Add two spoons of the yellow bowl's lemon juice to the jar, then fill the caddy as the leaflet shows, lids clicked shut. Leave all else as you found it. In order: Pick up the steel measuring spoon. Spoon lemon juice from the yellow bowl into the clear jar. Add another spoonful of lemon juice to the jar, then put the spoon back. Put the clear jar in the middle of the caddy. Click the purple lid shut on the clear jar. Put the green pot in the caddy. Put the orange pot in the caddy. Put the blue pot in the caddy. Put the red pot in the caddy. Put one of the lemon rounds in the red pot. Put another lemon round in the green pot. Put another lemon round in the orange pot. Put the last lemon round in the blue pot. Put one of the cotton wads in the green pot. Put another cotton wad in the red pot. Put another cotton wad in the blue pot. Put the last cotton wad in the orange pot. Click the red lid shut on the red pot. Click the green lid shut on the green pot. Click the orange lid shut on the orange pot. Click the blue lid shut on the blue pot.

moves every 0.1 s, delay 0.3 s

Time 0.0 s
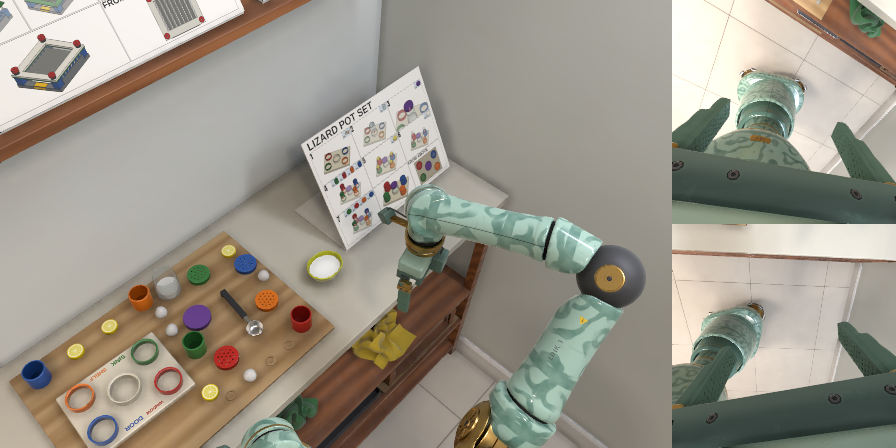C550 R538741413500600501548499588110e599679374 L478755318500600500548499588110e443692255

hold
B501499499
B503497497
R500500500 L500500500 B506494493
B509490490
B512487487
B515484483
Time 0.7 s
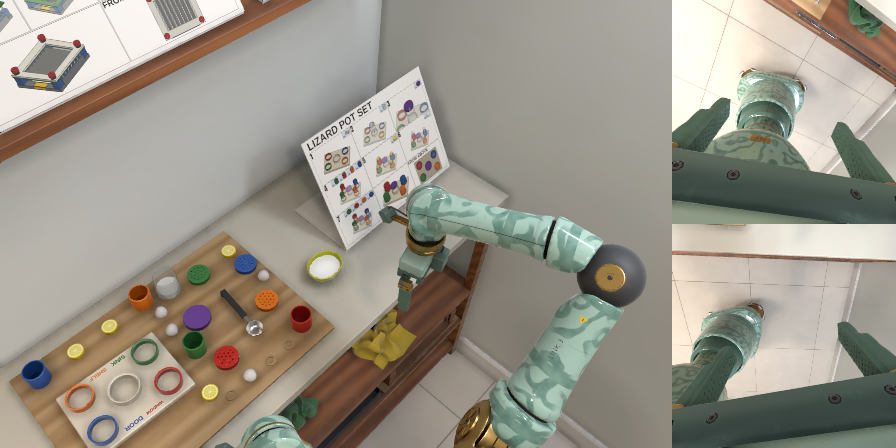C550 R539741414500600501549499587110e599679374 L478755320500600500549499587110e443692257

B518481480
B520479478
B522477476
B524474474
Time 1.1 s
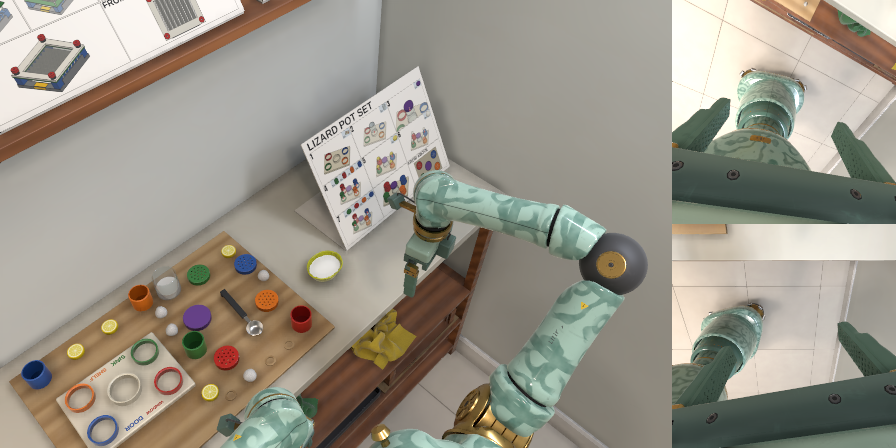C550 R543741422500600501553499585110e602679380 L479755331500600500553499585110e441692268

B526472472
B527471470
B527470469
B528469468
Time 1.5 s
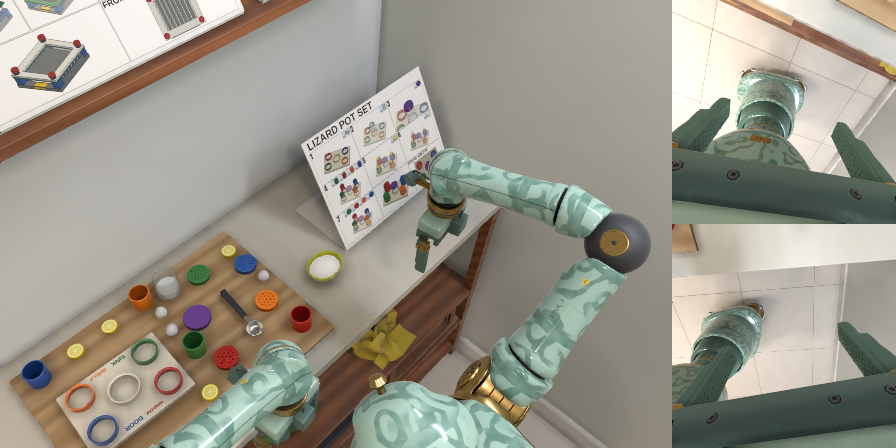C550 R551741436500600501559499581110e606679389 L480755350501600500559499581110e438692289

B529469468
B529469468
B529469468
B528470469
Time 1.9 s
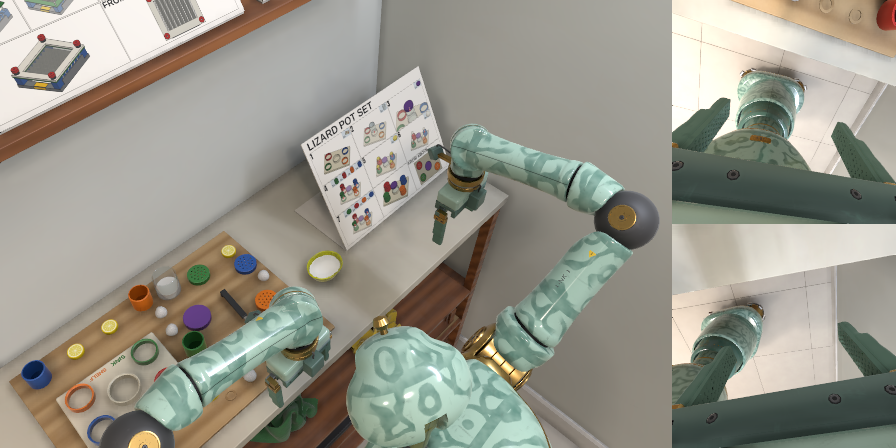C550 R563741453500600501566499575110e613679401 L484755374500600500566499575110e436692317

B526471470
B525472472
B524474474
B522477476
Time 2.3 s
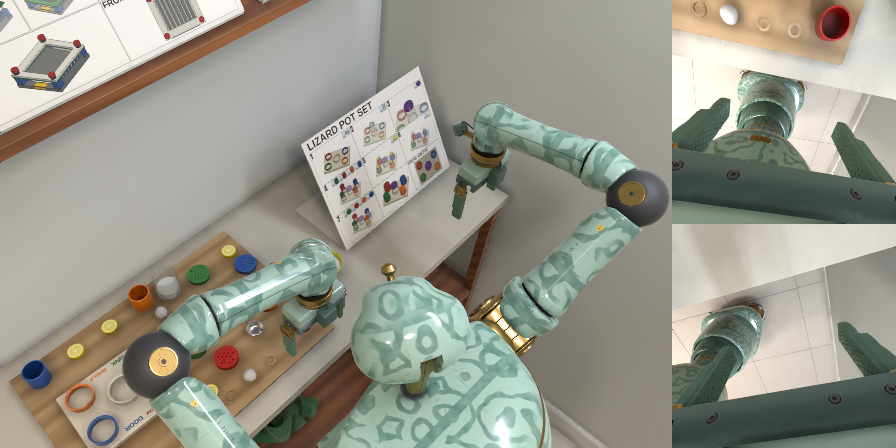C550 R576741469500600501573499568110e621679412 L490756398501600500573500568110e437692346

B520479478
B517482481
B514485484
B512488487
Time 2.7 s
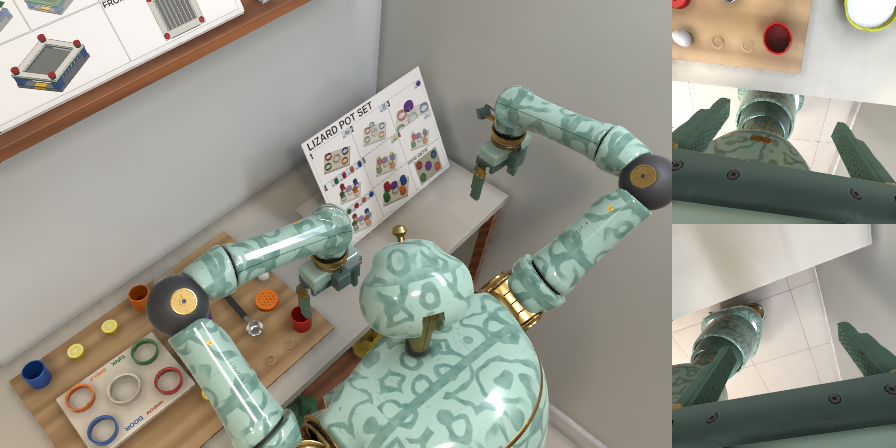C550 R588741481500600501578500563110e629679421 L497756417501600500578500563110e440692369

B509490490
B506494494
hold
hold
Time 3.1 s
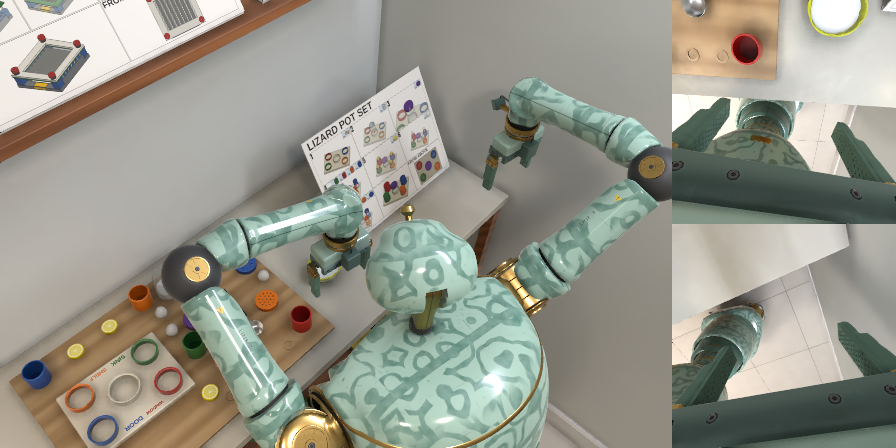C550 R596741487500600501581500559110e634679426 L502755427500600500581500559110e443692384

hold
hold
hold
hold
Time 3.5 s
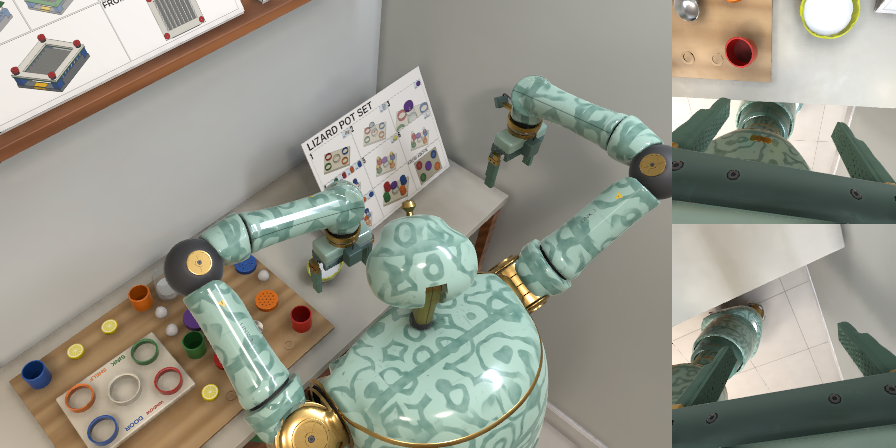C550 R597741488500600501581499558110e635679427 L502755429501600500581499558110e444692387

hold
R500506497e507507502 L494499500500500500496
R501514494e515516504 L486499501501499501485
R501524490e522526506 L474507503
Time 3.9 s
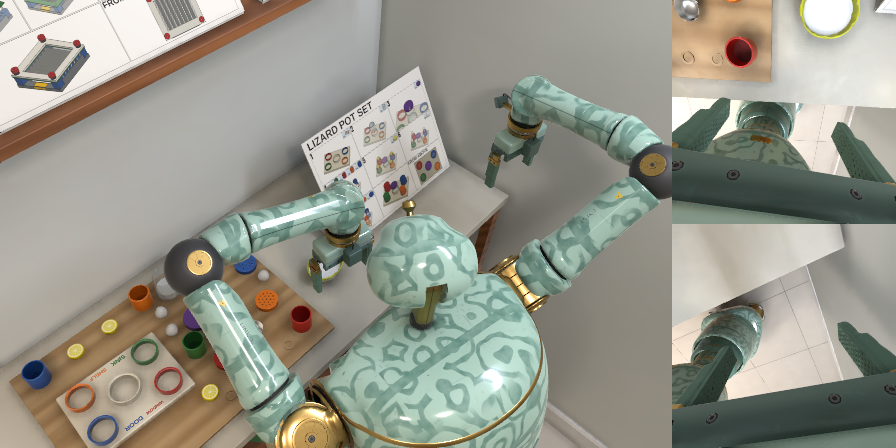C550 R597741488500600501581499558110e635679427 L502755429501600500581500558110e444692387

R501530488e520526505 L464515504502499501488
R500526490e513517503 L458520505502499502500
R500517493 L456521505502498502488
R501508496499500500500 L456522504503498502500
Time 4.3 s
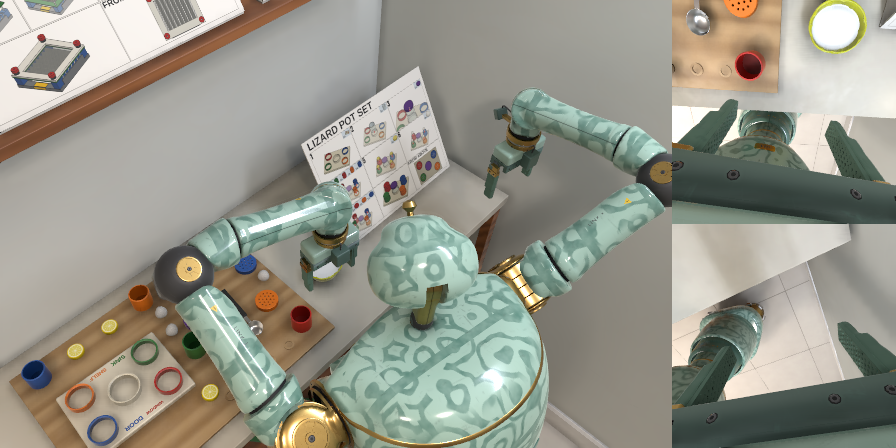C550 R597749485500600501581500558110e641685429 L494758430500600501581500559083e440694385

R500503498 L456522504503498502488
L456522505502499502500
L457522505502499502488
L457522505503498503500
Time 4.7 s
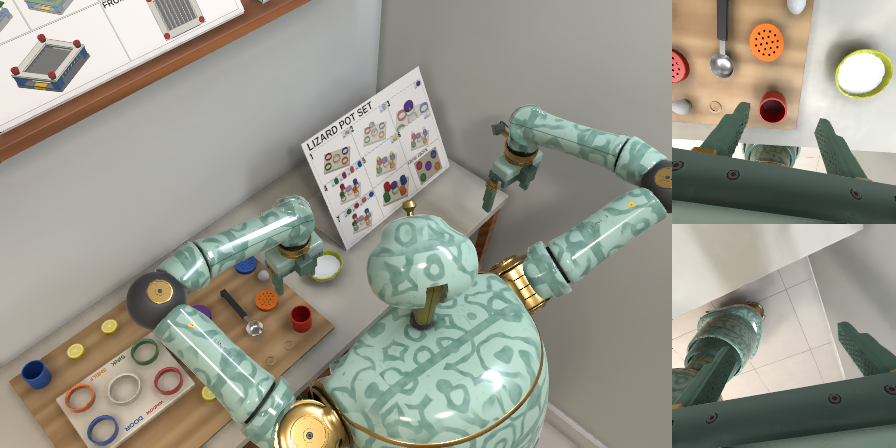C550 R597755483500600500581500558110e645690429 L475767432497600505579499561059e428702379

L457521505503498503489
L458521505502498502500
L460520505502498502496
L469515504502499502500
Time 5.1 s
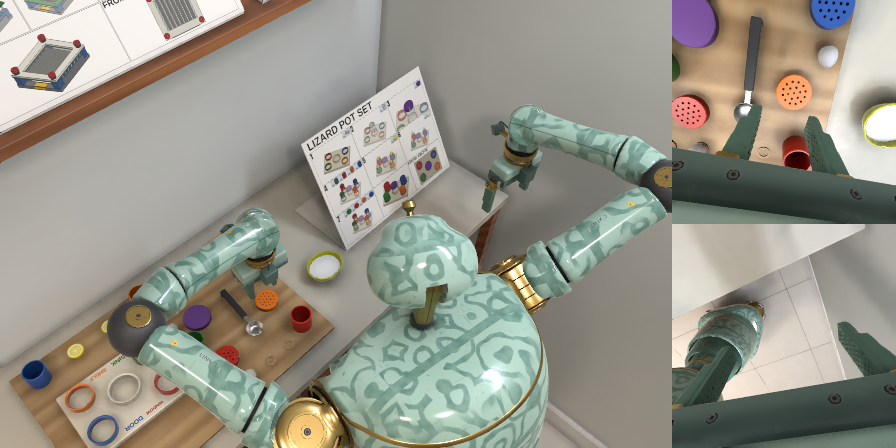C550 R597755483500600500581500558110e645690430 L456777434494599508578500563036e420712372

L480509502
L491504501
hold
hold
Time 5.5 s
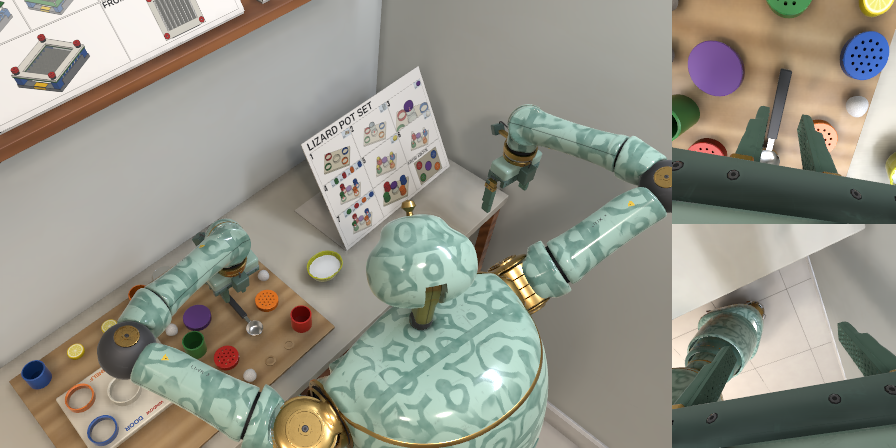C550 R597755483500600500581500558110e645690430 L441785436492599510577500564032e415720366

hold
hold
hold
L501499500
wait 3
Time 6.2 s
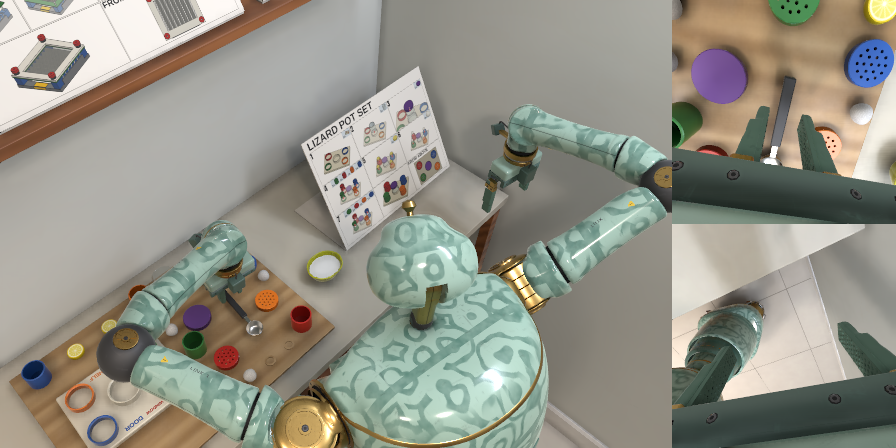C550 R597755483500600500581500558110e645690430 L439786436491599510577500564032e414721366

L500503499
L500509499
L501516499
L501521499
L500518500
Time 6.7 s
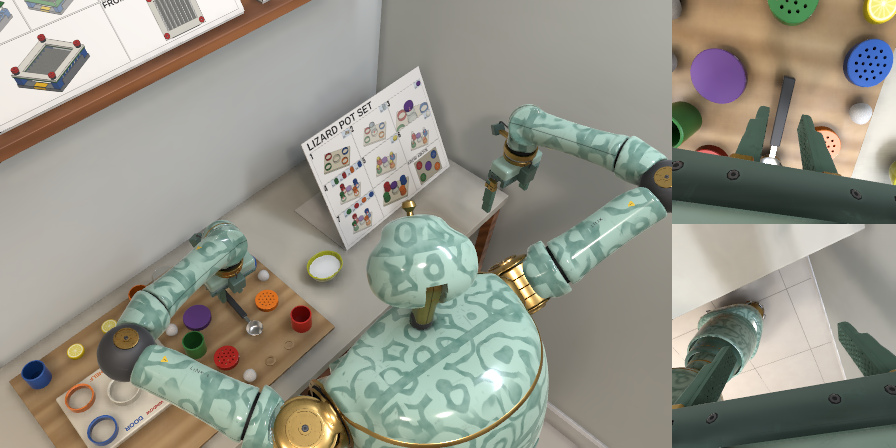C550 R597755483500600500581500558110e645690430 L440786436491599510577500564032e414721366

L500513500
hold
hold
L500500499501499500500
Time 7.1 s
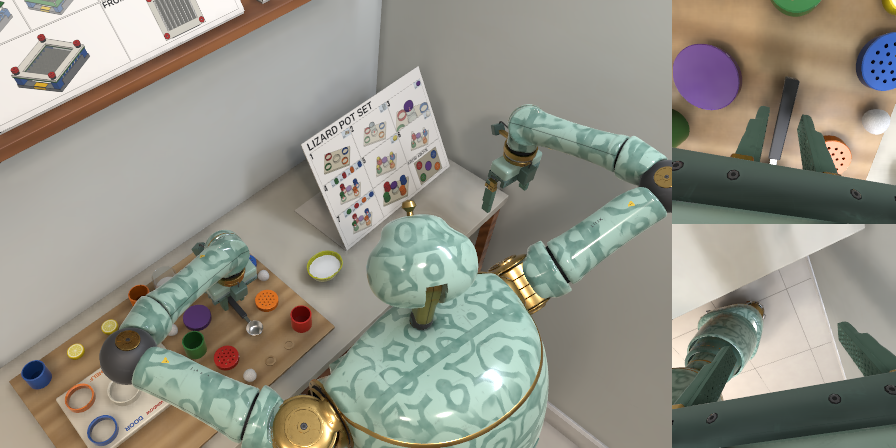C550 R597755483500600500581500558110e645690430 L440794436491599510577500564032e414725367

L500500499501499500468
L500500500500500500500
hold
hold
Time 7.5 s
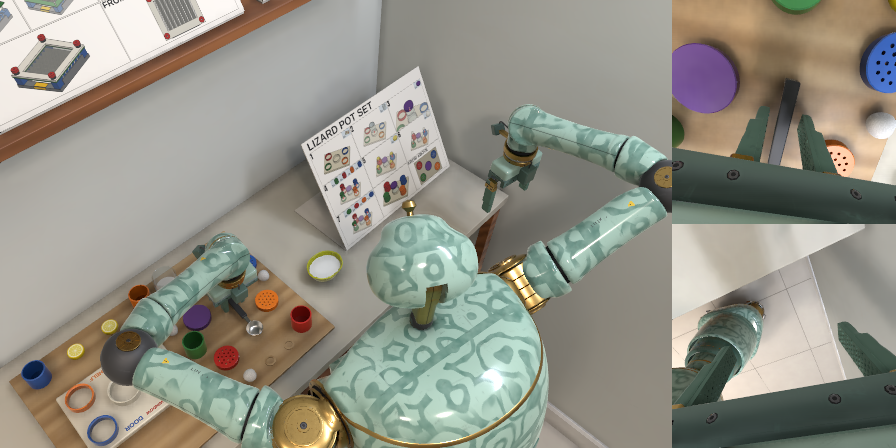C550 R597755483500600500581500558110e645690430 L440795436491599511576500565032e414726366

L502495501500501500500
L505487503501503500500
L511481509502507500500
L519481515503513500500
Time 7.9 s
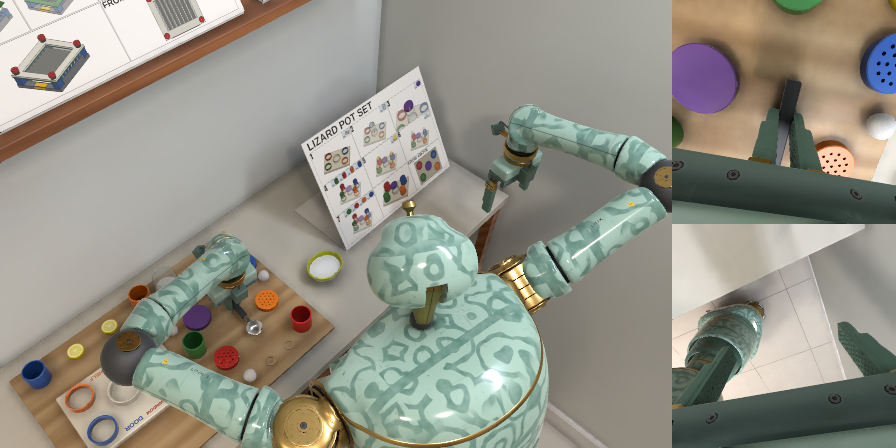C550 R597755483500600500581500558110e645690430 L440795436491599511576500565013e414726366

L524484519504517500500
L527488521505518499500
L528491520505518499500
L527492519505518500500
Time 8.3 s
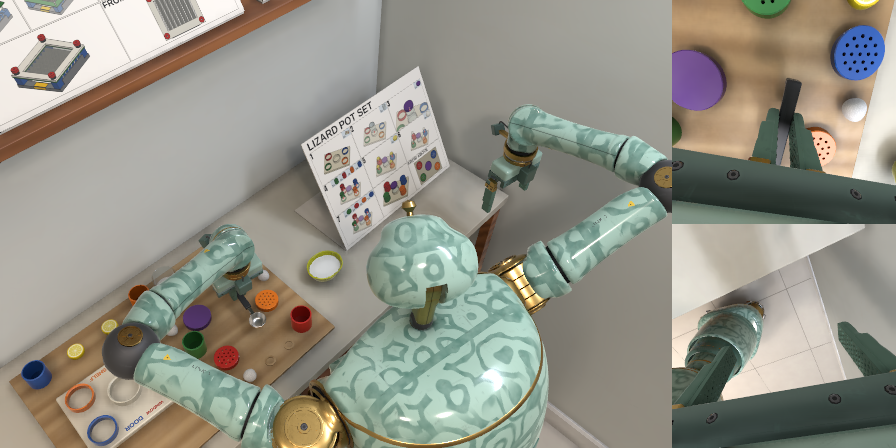C550 R597755483500600500581500558110e645690430 L444789440492599514583498556013e415724369

L528492518505518500500
L529492516505518499500
L529492515505518499500
L529491515505518499500
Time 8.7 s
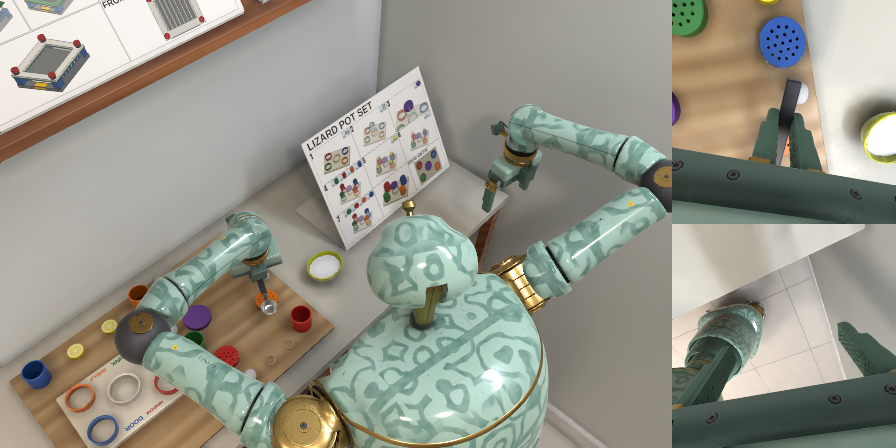C550 R597755483500600500581500558110e645690430 L456785449498597522595495531013e419724376

L528491514505518500500
L528492513505518500500
L529492512505518499500
L529492510505518499500
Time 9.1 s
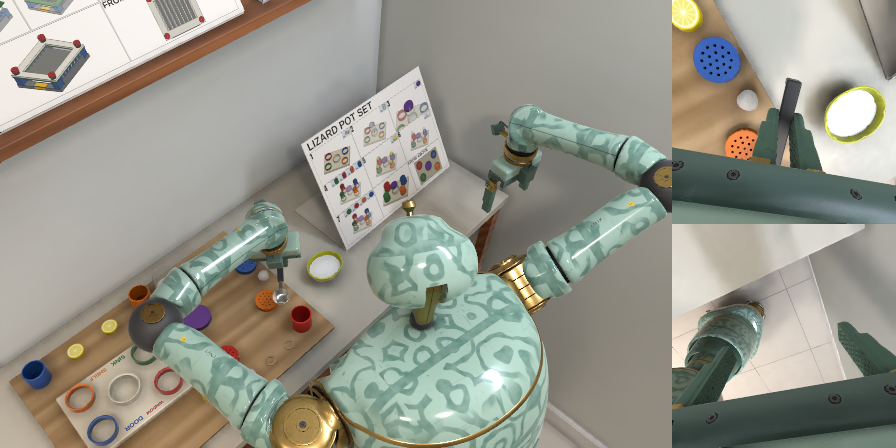C550 R597755483500600500581500558110e645690430 L469781456506596528600493504013e423726382

L528491509505518499500
L528491509505518500500
L528492508505518500500
L527492507505518499500
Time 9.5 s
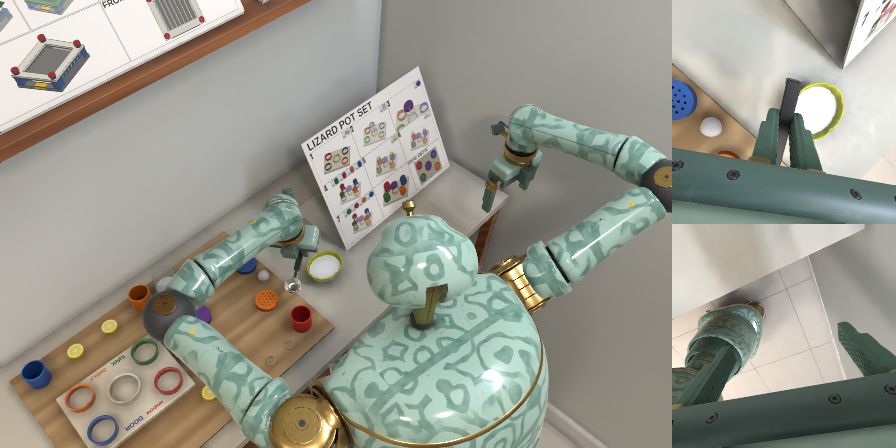C550 R597755483500600500581500558110e645690430 L481778462515594532597493476013e427729388

L524492505504516499500
L522493504504514499500
L515495503503510500500
L506498501502505500500
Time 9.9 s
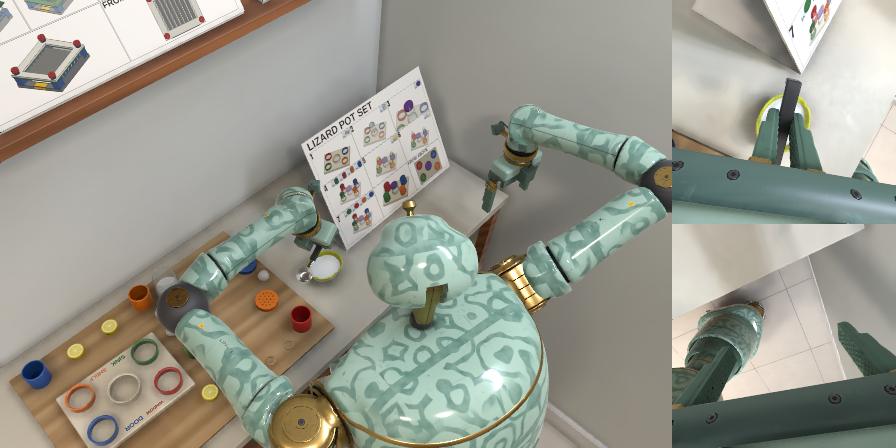C550 R597755483500600500581500558110e645690430 L493774465524591534587495451013e431731393

hold
hold
hold
L505500503500502500500
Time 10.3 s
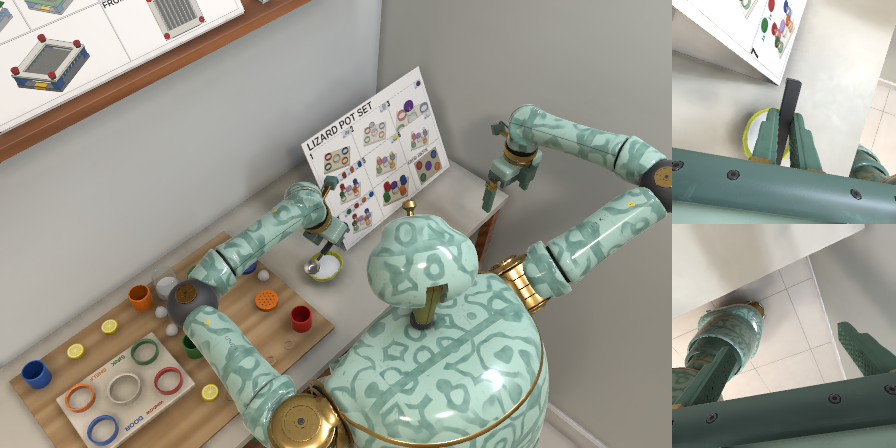C550 R597755483500600500581500558110e645690430 L499772467530590533578497438013e434733396

L509500507501506500500
L515501512503510500500
L519504515505512498500
L514511511507510495500
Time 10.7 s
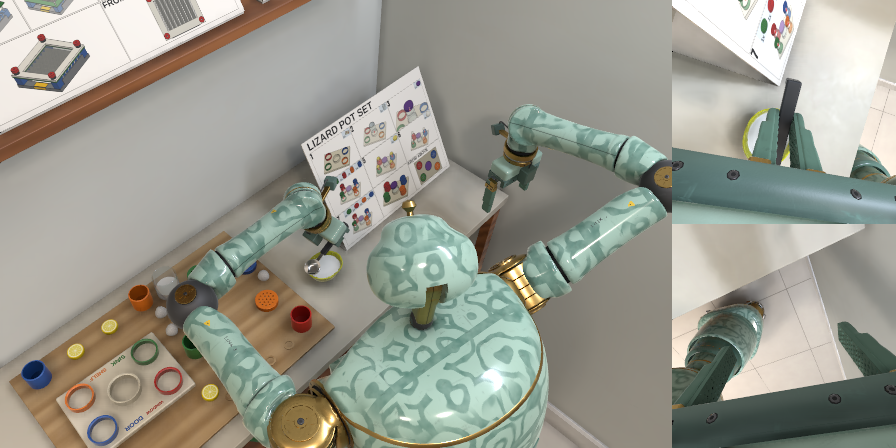C550 R597755483500600500581500558110e645690430 L500773467530589533577497437013e435733396

L506519504508506493500
R500499499 L500522500506502495500
L500521499
L500517500
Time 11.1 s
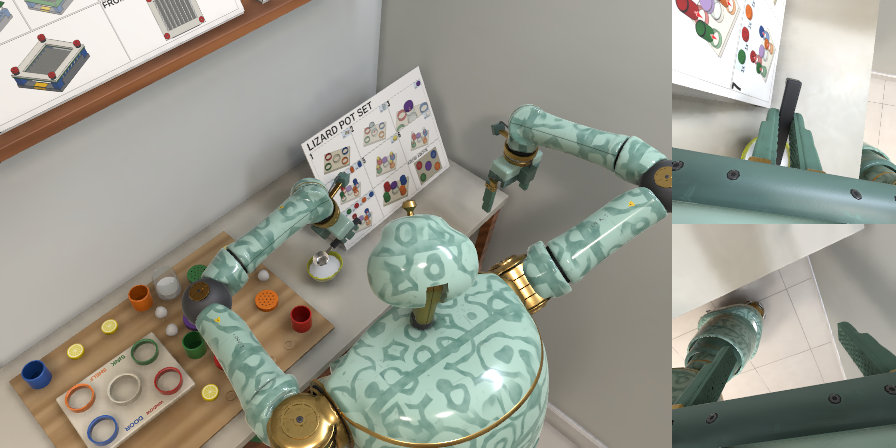C550 R597755483500600500581500558110e645690430 L506775473538586533567499425013e439739400

L500514500499500501500
L500510500495500506500
L502507501490500512500
L503506501487500515500
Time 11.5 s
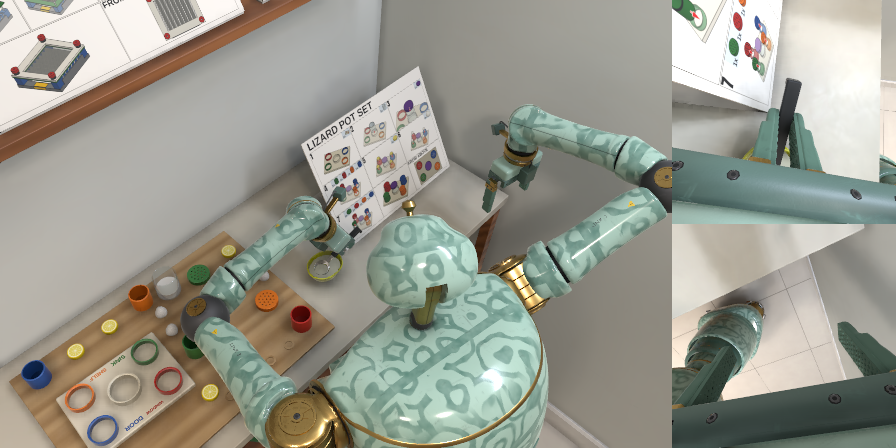C550 R597755483500600500581500558110e645690430 L507784473542583537565500424013e438748397

L501505501487500515500
L499505500488499515500
L500504499489499514500
L501499500492500510500
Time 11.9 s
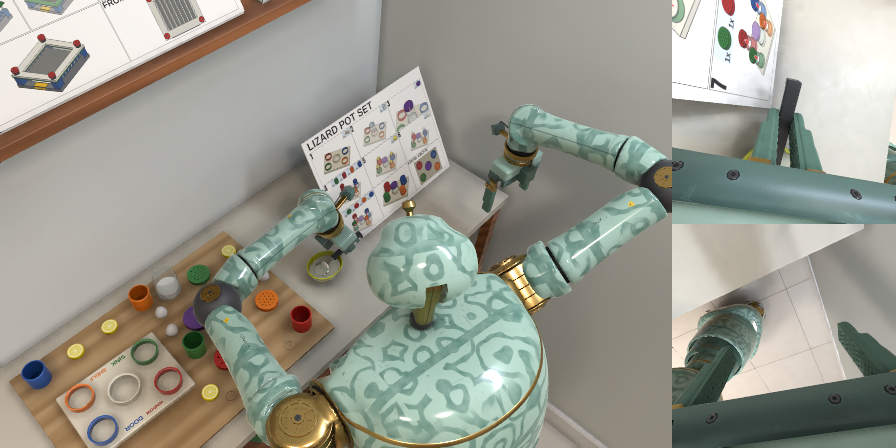C550 R597755483500600500581500558110e645690430 L507788473530592525565500424013e445742403

L501494500
L501490501
L502487501500500500500
L502482501
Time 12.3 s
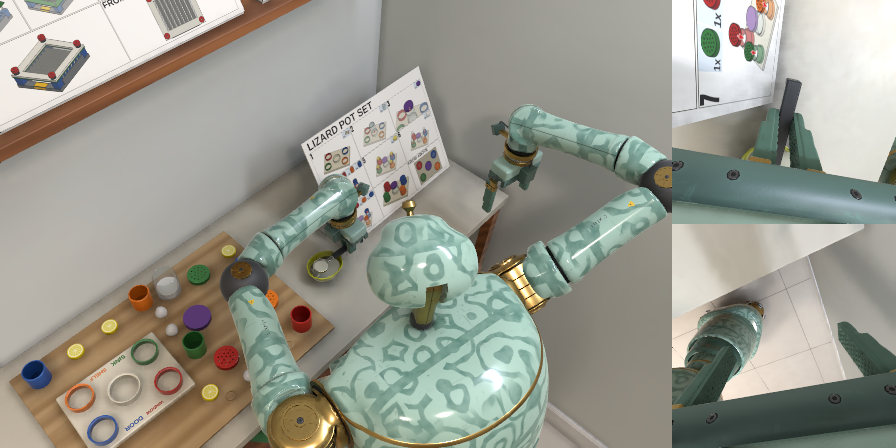C550 R597755483500600500581500558110e645690430 L507790473512599510565500424013e457735410

L498477499
L486479496
L474484493500499500500
L465491490499498500500
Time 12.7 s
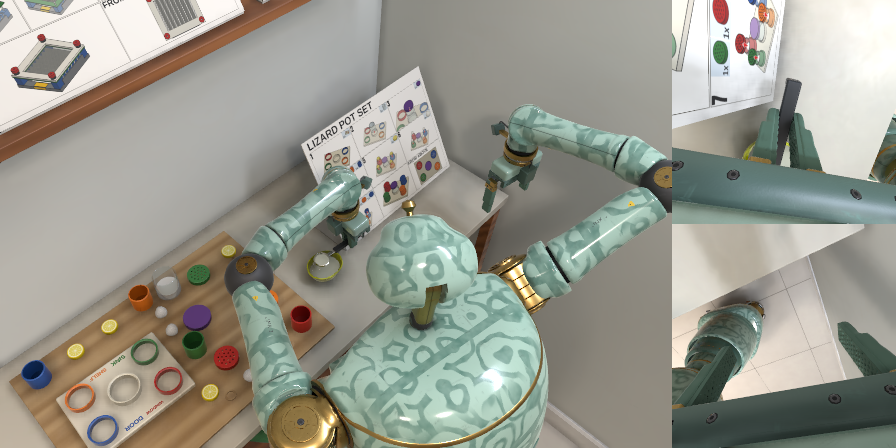C550 R597755483500600500581500558110e645690430 L508784474511599509565500424013e459732411

L460496489499497500500
L457499489500497500500
L457500488500498500500
L457500488499498501500
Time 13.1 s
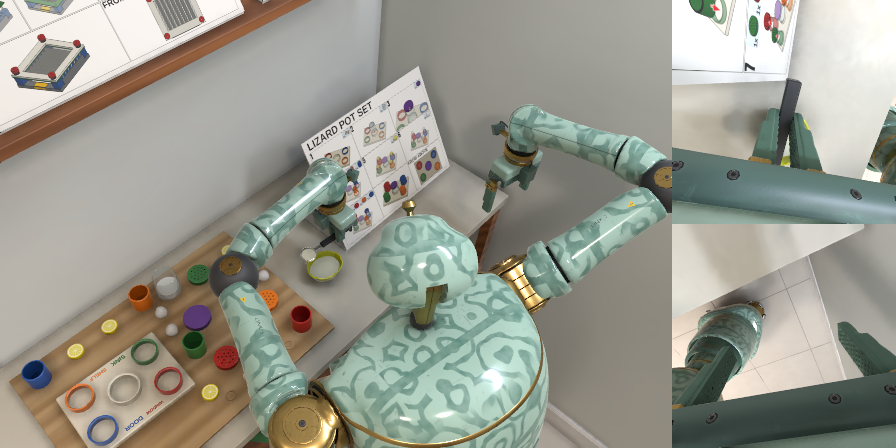C550 R597755483500600500581500558110e645690430 L498777471511599510567500425013e451728407

L457500489499497501500
L457500489500497500500
L457500488500498500500
L457500488499498500500
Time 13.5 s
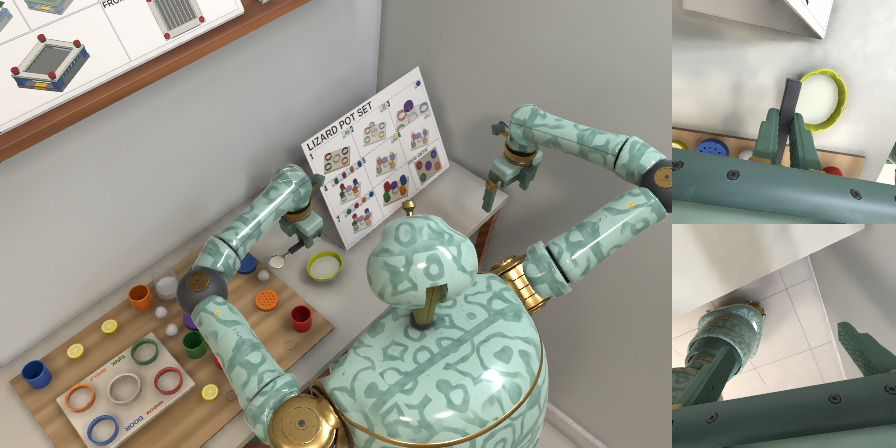C550 R597755483500600500581500558110e645690430 L479777467510599510569500428013e438728399

L458499488499497500500
L458499489500497500500
L457499489500498501500
L456499489500498501500
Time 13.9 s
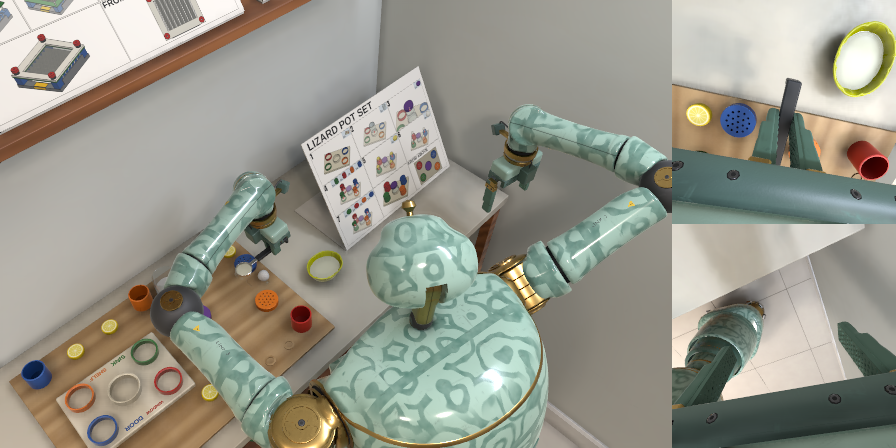C550 R597755483500600500581500558110e645690430 L460777462510599510572500431013e428730389

L457500489500497500500
L461500489500497500500
L464500490500498501500
L471499492500498501500
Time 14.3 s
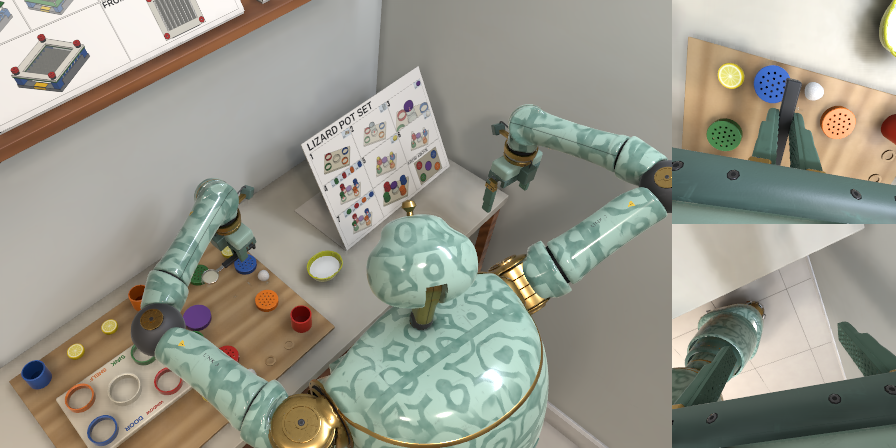C550 R597755483500600500581500558110e645690430 L442777457509599511574500433013e421731381

L477499494
L485499496500499500500
L491500497
L496500498
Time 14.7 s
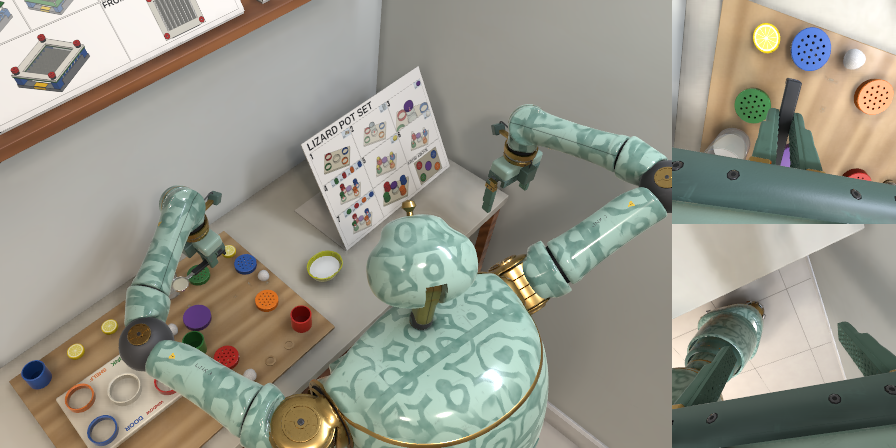C550 R597755483500600500581500558110e645690430 L426777453509599511577500436013e418732375

hold
hold
L500499500
hold
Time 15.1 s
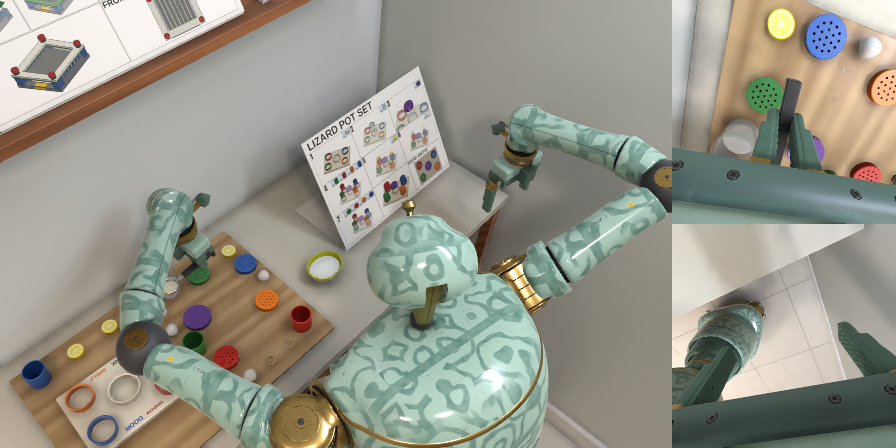C550 R597755483500600500581500558110e645690430 L421777452509599511577500437013e417732374

hold
hold
hold
hold
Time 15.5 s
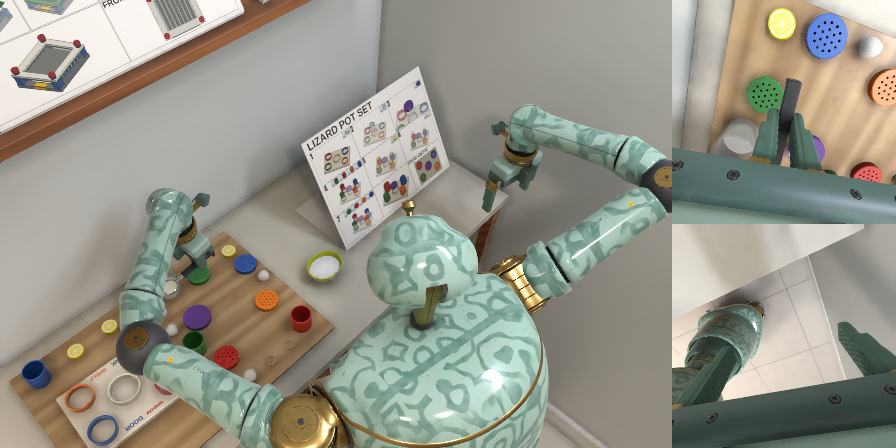C550 R597755483500600500581500558110e645690430 L421777452509599511577500437013e417732374

L500499501
L499499504
L497499510
L496499515
